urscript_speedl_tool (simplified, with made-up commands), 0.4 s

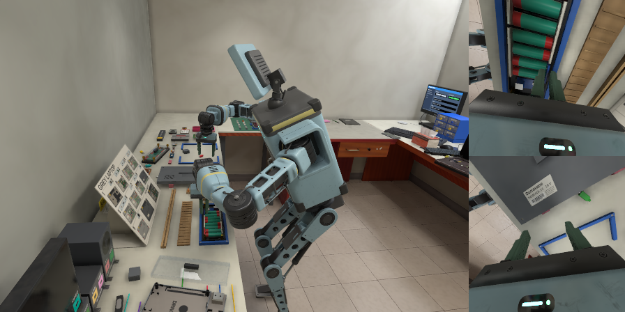R -139 624 1499, 0 100 -1, -98 0 18, 71. L -106 697 1030, 0 100 0, -100 0 -10, 11. Base. Camera 1530, 1 39 92, 100 -4 0

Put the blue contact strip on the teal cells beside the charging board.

right: speedl(in_tool([0.000, 0.000, 0.000, 0.00, 0.00, 0.00]), a=5)
right: rq_move(91)
left: speedl(in_tool([0.000, 0.000, -0.015, 0.00, 0.00, 0.00]), a=5)
left: rq_move(231)
set_base([0.000, 0.000, 0.000])
